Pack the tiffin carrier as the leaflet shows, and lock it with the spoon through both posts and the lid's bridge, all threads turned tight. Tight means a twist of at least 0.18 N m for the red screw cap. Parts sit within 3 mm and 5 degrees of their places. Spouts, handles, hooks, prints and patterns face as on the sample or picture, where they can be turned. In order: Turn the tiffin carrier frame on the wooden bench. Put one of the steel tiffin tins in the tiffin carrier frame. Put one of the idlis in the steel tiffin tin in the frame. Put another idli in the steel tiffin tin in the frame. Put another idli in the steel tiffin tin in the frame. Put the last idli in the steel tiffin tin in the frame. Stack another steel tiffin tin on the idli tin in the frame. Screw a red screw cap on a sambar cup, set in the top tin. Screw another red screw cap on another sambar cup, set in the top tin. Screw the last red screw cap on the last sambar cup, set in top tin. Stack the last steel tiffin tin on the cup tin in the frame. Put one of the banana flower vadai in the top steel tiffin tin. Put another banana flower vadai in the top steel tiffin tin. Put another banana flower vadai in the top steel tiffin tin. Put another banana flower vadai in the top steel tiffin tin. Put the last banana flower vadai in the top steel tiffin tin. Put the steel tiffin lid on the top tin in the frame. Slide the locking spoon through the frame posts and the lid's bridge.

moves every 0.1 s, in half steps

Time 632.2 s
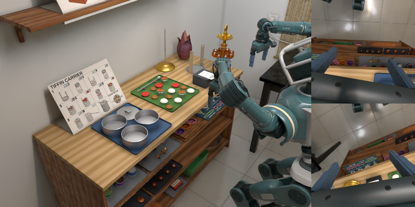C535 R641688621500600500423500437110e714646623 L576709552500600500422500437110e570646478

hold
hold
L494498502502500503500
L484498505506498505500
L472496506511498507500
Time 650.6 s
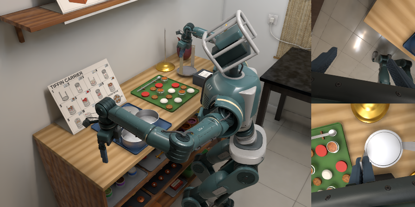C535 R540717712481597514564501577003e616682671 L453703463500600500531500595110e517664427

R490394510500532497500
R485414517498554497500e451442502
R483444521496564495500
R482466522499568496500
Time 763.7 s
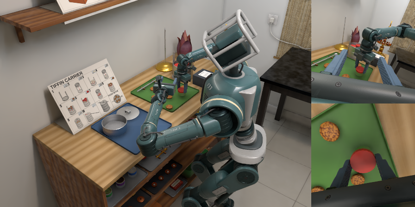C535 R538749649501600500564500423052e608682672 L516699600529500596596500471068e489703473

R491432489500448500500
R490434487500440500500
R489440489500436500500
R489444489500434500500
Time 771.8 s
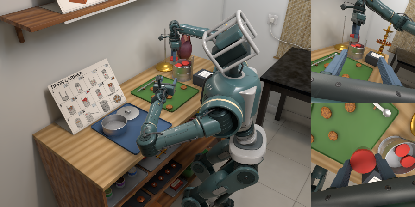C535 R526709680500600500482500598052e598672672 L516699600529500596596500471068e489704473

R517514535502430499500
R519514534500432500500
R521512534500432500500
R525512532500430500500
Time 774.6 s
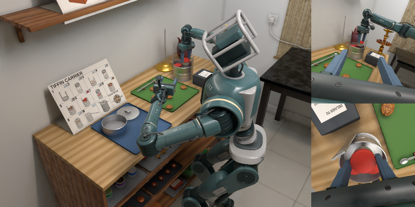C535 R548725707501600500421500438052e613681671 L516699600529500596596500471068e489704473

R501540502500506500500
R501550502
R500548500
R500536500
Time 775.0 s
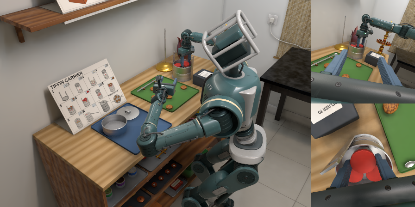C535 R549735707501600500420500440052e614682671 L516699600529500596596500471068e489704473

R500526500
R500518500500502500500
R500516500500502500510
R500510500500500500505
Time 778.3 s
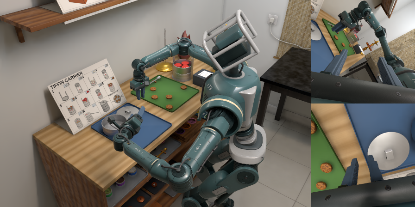C535 R472737608501600501428501431022e538671644 L477699526529500596568429479068e518699425

R433512413498496501500
R431512411
R436510418501496502500
R450508432
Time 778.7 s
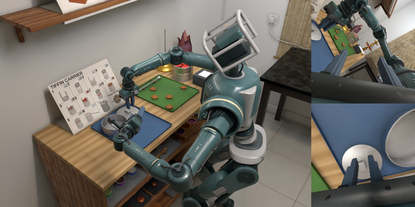C535 R458740589501600501430501429022e525675624 L476699526528500596568429479068e518699425

R463506453
R479502476
R492500493
hold
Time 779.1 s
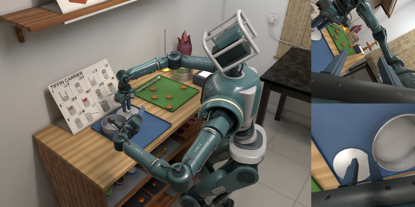C535 R454740585500600501430501429022e522678614 L477699526529499596568429479068e518699425

R501500502500498500500
hold
R500500500
hold
B502505500
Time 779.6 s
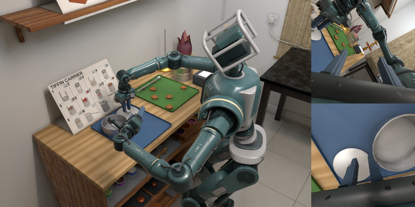C535 R454740585500600501430501428022e522678614 L476699526528499596568429479068e518699425

B505512500
B507516500
B506514500
hold
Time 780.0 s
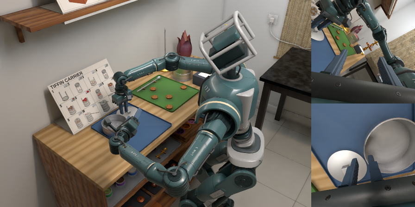C535 R450740581500600501430501428022e518678610 L473699522528499596568429479068e514699420

hold
hold
hold
hold
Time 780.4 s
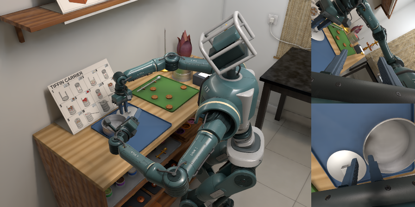C535 R450740580500600501430501428022e518678609 L473699521529500596568429479068e514699420

hold
R500500500500502500500
R502500496500510500500
R505500491500520500500
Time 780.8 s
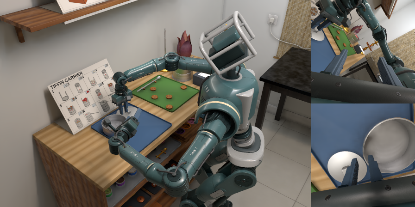C535 R450740580500600501427501432022e518678609 L473699521529499596568429479068e514699420

R506500488500524500500
R505500491500522500500
R504500492500512500500
hold
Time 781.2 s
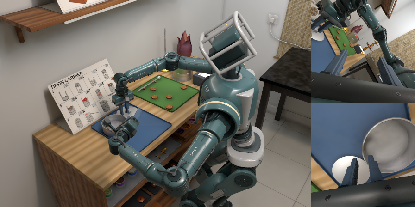C535 R451740578500600501419501441022e518677609 L473699521529499596568429479068e514699420

hold
hold
R500516503498500501500
R500534503
R500548503
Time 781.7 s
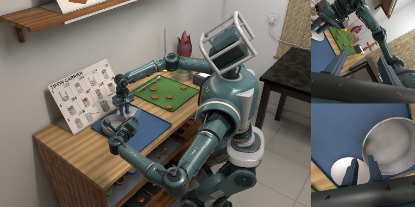C535 R451742578500600501419500441022e518679610 L473699521529499596568429479068e514699420

R498548501
R500538500
R500526500
R500518500
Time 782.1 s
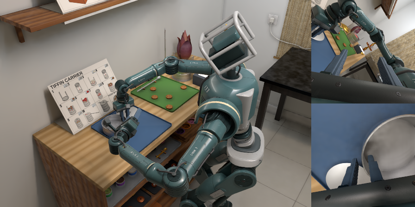C535 R451752578500600501419500441022e518683609 L473699521529499596568429479068e514699420

R500514500500500500478
R500510500
hold
R500500500
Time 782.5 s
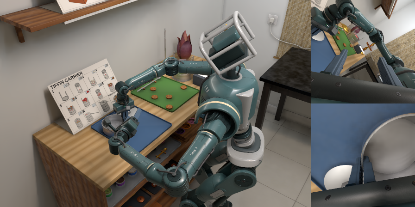C535 R451754578500600501419500441004e518685609 L473699521528499596568429479068e514699420

R501496502
R506480508500506500500
R512462519500512500500
R526450540500526500500
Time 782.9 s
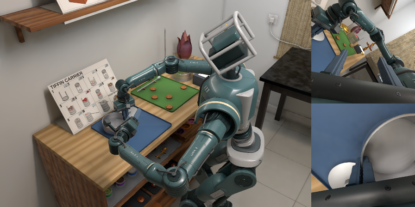C535 R452751579500600501417501444004e519682612 L472699521529499596568429479068e514699420

R542448564500540500500
R553452578498550501500
R557458583498554501500
R559464586500554500500
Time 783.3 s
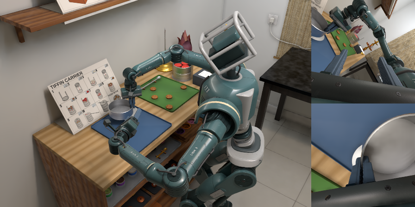C535 R462741593500600501404500471004e528674631 L472699521529499596568429479068e514699420

R559466586499554498500e560466575
R560466587499556498500
R559468586500556500500
R559468589500556500500
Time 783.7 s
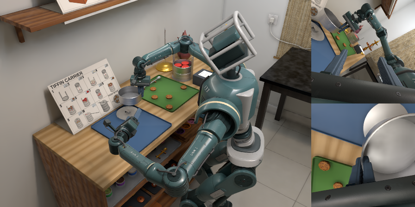C535 R474734611500600500401500512004e542668647 L472699521529499596568429479068e514699420

R557468587500556500500
R560466587500556500500
R560466587502554499500
R557468587502554499500
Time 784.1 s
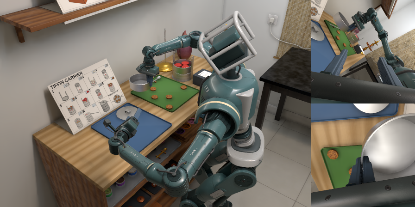C535 R489727632500600500417500556004e559666658 L473699521529499596568429479068e514699420

R556468586500556500500e576492530
R559468586500556500500
R559466586500554500500
R559468586502554499500
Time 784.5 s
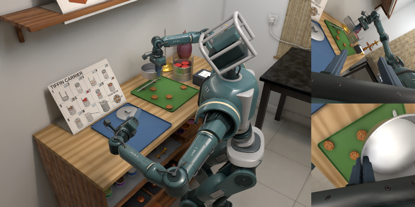C535 R501720651500600499447501585004e575665664 L473699521529499596568429479068e514699420

R557468587502554499500
R558468584502554499500
R558468584500554500500
R559468586503556500500e549506505
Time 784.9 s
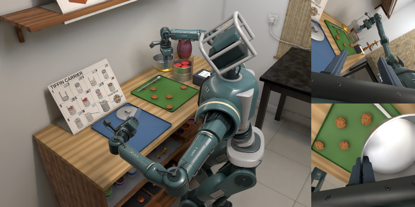C535 R514713669500600499485501599004e588668667 L472699521529499596568429479068e514699420

R559468589502556499500e547504502
R557468587502554499500
R557472587502554499500
R557478583502552499500
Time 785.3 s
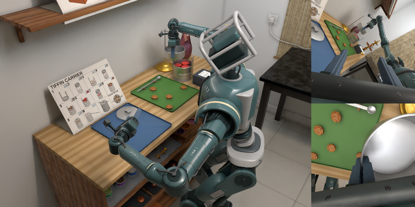C535 R525708685500600499521501598004e596670667 L473699521528499596568429479068e514699420

R552484576502550499500
R537498555503536500500
R524510534503522500500
R509510515
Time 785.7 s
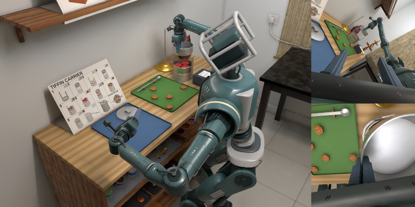C535 R535706700500600499552501585004e599672667 L473699521528499596568429479068e514699420

hold
hold
hold
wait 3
R498498501
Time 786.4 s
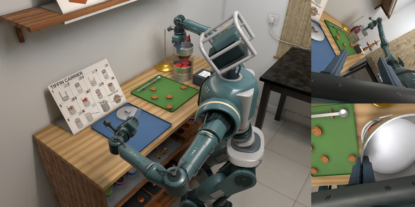C535 R535707701500600500552500585004e599672667 L473699521529499596568429479068e514699420

hold
hold
hold
R500518497
